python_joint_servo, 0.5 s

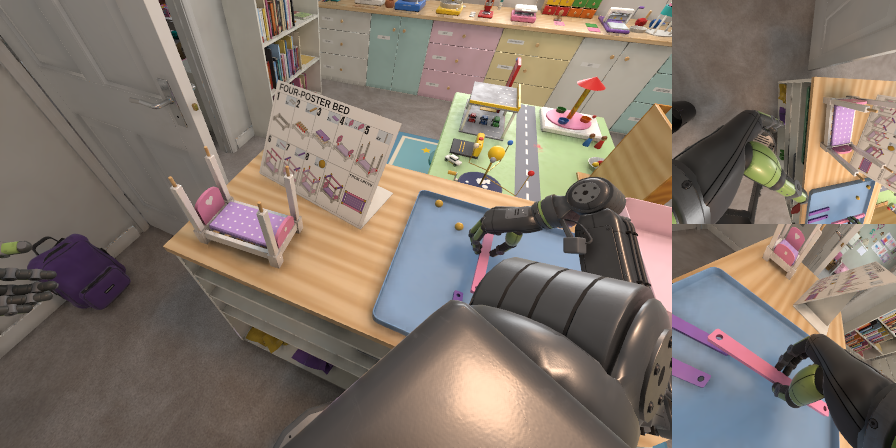R joints -34 32 69 101 81 -96 -63, 169 -558 82, -2 0 -100, 90 43 -1, 16, tips 15 30 124, 24 61 125, 6 61 126, -10 41 57, -22 41 52. L joints -53 135 41 91 148 -53 82, 506 164 285, -17 -90 -40, -38 -32 87, 96, tips 15 12 123, 21 -106 124, 4 -106 125, -13 -107 122, -28 -104 102. Torso joints 453. Base. Head -37 49. Camera 82 -48 619, 52 -39 -76, -61 -80 0
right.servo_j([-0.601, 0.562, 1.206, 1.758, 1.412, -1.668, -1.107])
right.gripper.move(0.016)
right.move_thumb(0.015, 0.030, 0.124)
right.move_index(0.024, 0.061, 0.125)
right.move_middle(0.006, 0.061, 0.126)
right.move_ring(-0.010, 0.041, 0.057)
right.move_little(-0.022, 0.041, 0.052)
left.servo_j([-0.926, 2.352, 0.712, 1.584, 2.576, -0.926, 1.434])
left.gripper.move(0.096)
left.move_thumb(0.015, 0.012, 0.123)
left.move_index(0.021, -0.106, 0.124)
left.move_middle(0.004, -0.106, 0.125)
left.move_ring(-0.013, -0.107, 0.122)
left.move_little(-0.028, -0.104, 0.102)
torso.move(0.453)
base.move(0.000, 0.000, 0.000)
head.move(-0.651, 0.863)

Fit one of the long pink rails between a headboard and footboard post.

right.servo_j([-0.471, 0.595, 1.035, 2.093, 1.218, -1.593, -0.491])
right.gripper.move(0.001)
right.move_thumb(0.016, 0.041, 0.122)
right.move_index(0.022, 0.057, 0.124)
right.move_middle(0.006, 0.056, 0.123)
right.move_ring(-0.011, 0.043, 0.056)
right.move_little(-0.021, 0.041, 0.052)
